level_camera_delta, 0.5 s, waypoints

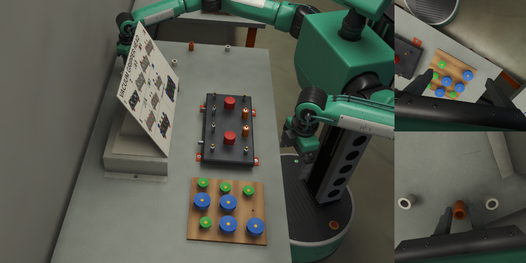R -244 1133 1485, 0 100 1, -36 1 -93, 34. L 319 887 756, 0 100 0, 28 0 -96, 110. Base. Camera 1151, 4 72 69, 100 -5 0

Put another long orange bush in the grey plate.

R501500499500500500480 L500500500 B500500500
